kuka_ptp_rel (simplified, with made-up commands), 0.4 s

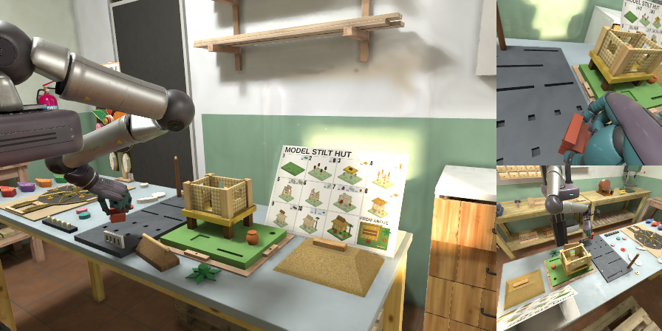R joints 21 111 51 119 19 -98 -16, 379 179 89, 22 26 -94, 76 -65 0, 22, tips 15 21 124, 16 72 126, 6 44 65, -9 40 58, -21 40 52. Torso joints 966. Base. Camera -244 -718 455, 82 53 -23, 54 -84 -4

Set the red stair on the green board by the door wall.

PTP_REL {A1 10.95, A2 -1.84, A3 -0.33, A4 -1.35, A5 3.82, A6 0.39, A7 4.64}
GRIP(7.5)
SET_middle({middle_x 0.0, middle_y 1.0, middle_z -1.5})
SET_ring({ring_x -0.9, ring_y 0.7, ring_z -0.7})
SET_little({little_x -0.4, little_y 1.0, little_z -0.9})
